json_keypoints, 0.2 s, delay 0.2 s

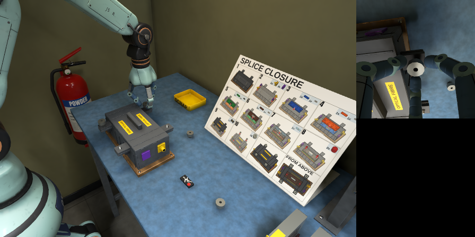R 439 65 114, 0 0 -100, 79 -61 0, 30, tips 0 -23 147, 20 11 147, -20 12 146. Base. Camera 121 -600 581, 46 66 -60, 81 -59 -2
{"arm": {"points": [439.7, 64.8, 233.6, 419.3, 80.3, 113.7, 459.0, 49.8, 113.5], "thumb": [0.0, -23.1, 146.8], "index": [19.6, 11.3, 146.5], "middle": [-20.2, 11.7, 146.4]}, "base": [0.0, 0.0, 0.000]}

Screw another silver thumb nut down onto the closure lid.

{"arm": {"points": [439.8, 64.5, 233.6, 415.1, 59.1, 113.6, 463.5, 71.0, 113.5], "thumb": [0.0, -22.6, 146.3], "index": [19.2, 11.4, 146.5], "middle": [-20.3, 11.8, 146.3]}, "base": [-0.1, -0.1, 0.000]}
